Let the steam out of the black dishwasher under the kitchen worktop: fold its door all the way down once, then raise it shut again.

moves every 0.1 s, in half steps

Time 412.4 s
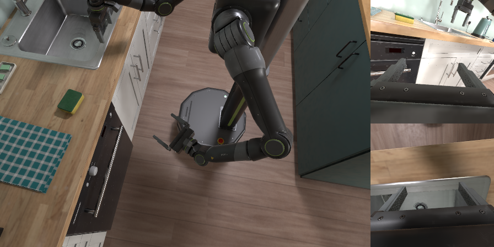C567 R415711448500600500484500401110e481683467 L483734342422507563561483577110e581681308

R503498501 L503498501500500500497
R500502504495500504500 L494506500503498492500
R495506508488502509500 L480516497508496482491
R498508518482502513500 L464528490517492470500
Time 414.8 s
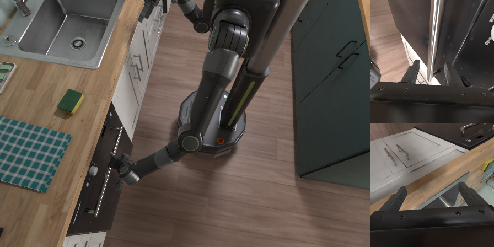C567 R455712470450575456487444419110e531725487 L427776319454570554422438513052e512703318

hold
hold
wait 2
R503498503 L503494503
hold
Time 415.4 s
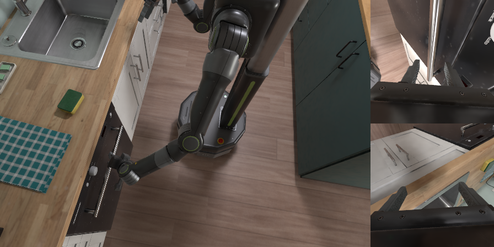C567 R455712470450575456487444419110e531725487 L427776320453570554422438513052e512703318

hold
hold
R501500502
hold
R503502503
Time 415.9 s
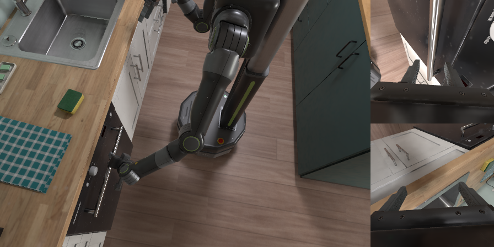C567 R455712470450575456487444419110e531725487 L427775320453570554422438513052e512703317

R503506503e497506499 Le499506498
R503510501e495510498
R503510501e495512498
R503512501e495514498 Le504510494
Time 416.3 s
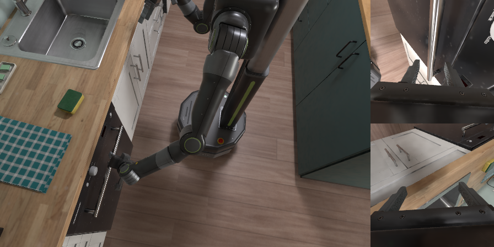C567 R456714471450575456487444419110e531727487 L427776320453570554422438513052e514705316

R501516502e496516500 L501496502e505512492
R501518502e496518500 Le505514492
R503520503e497520499 Le507514491
R503522503e497522499 L503496501e508516488
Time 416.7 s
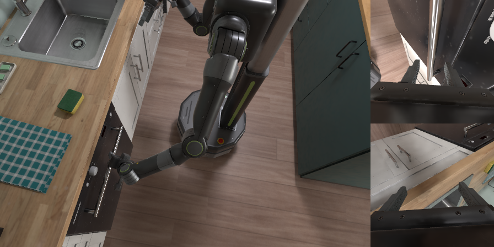C567 R455718471450575456487444419110e531732487 L427775320453570554422438513052e516708314

R503524501e497526497 Le508516488
R503526501e497528497 Le508518486
R503530501e497530497 Le508518486
R501532502e497532499 Le508518486
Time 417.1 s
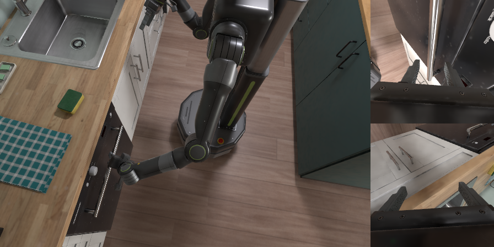C567 R456724471450575456487444419110e531738487 L427775319453570554422438513052e519711311

R501532502e496532500 Le507520485
R503534503e496536500 Le509520484
R503536503e497538497 Le506520483
R503538501e497538497 Le506518483
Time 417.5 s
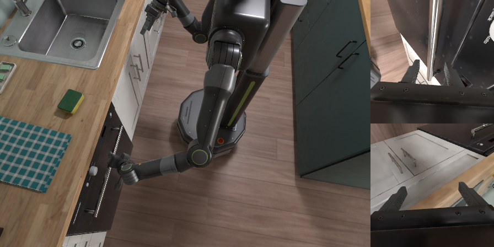C567 R456732471450575456487444419110e531746487 L427775320453570553422438513052e521715307

R503538501e497538497 Le506518483
R503540501e497540497 L501496502e504518483
R501542502e499540496 Le504518483
R501542502e499540496 Le504516483
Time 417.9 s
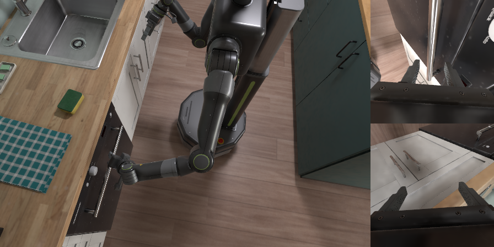C567 R455742471450575456487444419110e531755487 L427775320453570554422438513052e523719302

R503544501e500540496 Le504516483
R503544501e500542496 Le503514484
R503544501e501542497 Le503514484
R503546503e501542497 Le503512484
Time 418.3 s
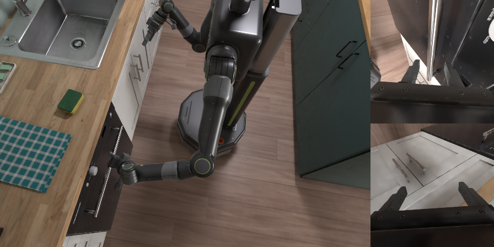C567 R455752470450575456487444419110e532764487 L427775320453570554422438513052e524722298

R503544503e499542498 Le501512485
R501544502e499542496 Le501512485
R501542502e499540496 Le501510485
R503538501e497538497 Le499508487
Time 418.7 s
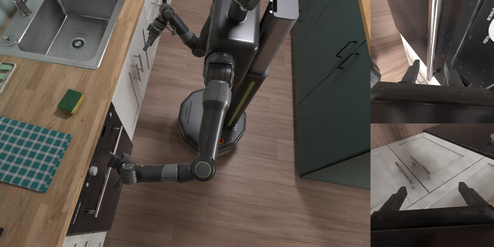C567 R455762471450575456487444419110e532774487 L427775320453570553422438513052e525724295

R503538501e497538497 Le499508487
R503540501e497540497 Le499508487
R503540501e497540499 Le498506488
R501538502e497540499 Le498504490
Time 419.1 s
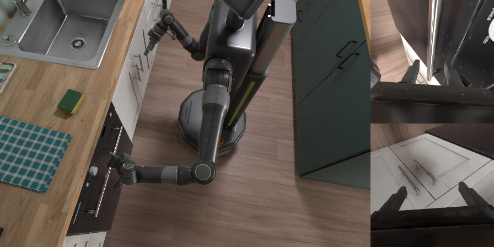C567 R456771471450575456487443419110e532783487 L427775320453570554422438513052e525724292

R501540502e497540499 Le498504490
R503540501e497540497 Le498504490
R503540501e497540497 Le497502493
R501538502e497540499 Le497500493
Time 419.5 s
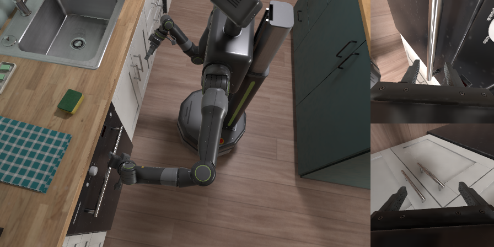C567 R456780471450575456487444419110e532792487 L427775320453570554422438513052e525724289

R501538502e496540500 Le498500494
R503536501e494540500 Le498498494
R503534501e491540499 Le497496497
R501532502e492538501 Le497494497
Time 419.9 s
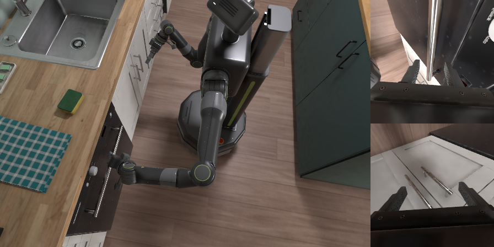C567 R456788471450575456487444419110e531801487 L427775320453570554422438513052e524722288

R501530502e494534500 Le497492499
R503528501e497530497 Le496492501
R503526501e499526496 Le496492501
R501524502e499524498 L505498502e497492503
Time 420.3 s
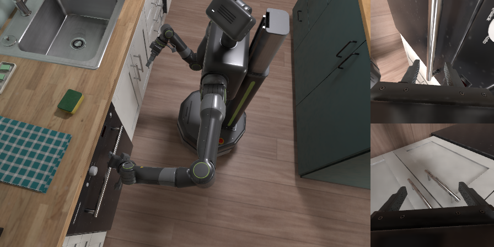C567 R456794471450575456487444419110e530808487 L427775320453570554422438513052e524719288

R501522502e497522499 Le497488503
R503520501e497520497 L504498500e495488504
R503518501e499518496 L504498500e494486507
R501514502e499514496 Le492480507
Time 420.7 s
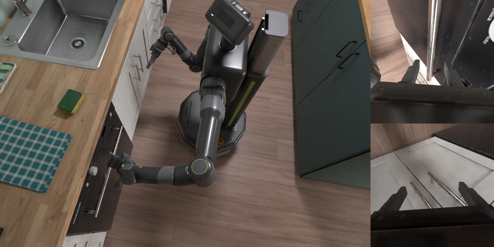C567 R456799471450575456487444419110e530813487 L427775320453570554422438513052e522714290

R501512502e497512499 Le491476510
R501510502e497510499 Le488472509
R503508501e499508496 L504498500e489478511
R503504501e499506496 L504498500e497496503
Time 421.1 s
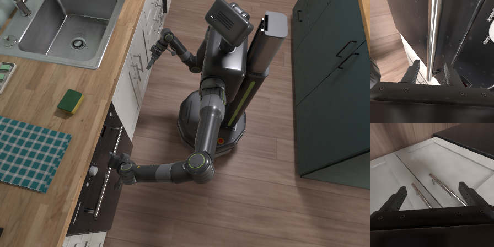C567 R456801471450575456487444419110e531815487 L426775320453570554422438513052e520709292

Le501508497
L505498502
hold
hold
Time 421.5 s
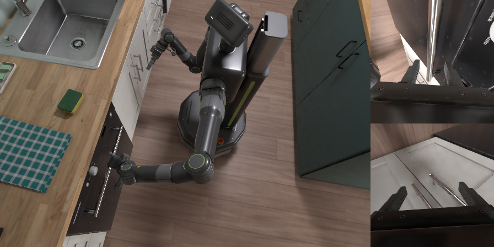C567 R456802471450575456487444419110e531815487 L426776320453570554423438513052e520710292

L499514515504502509494
L492532531508504521500
L482542543513506527500
R501500502 L473538549511506530500
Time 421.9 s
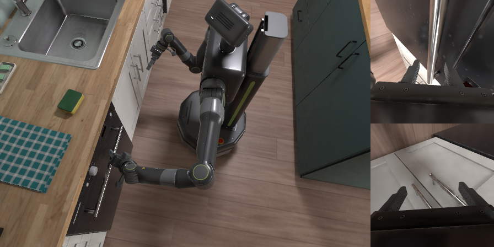C567 R456802471450575456487444419110e531815487 L424782325447561559431428512052e525731288

L473530547509504522500
R501500502 L479520536504502511500
L488510519
L498502505501500502500
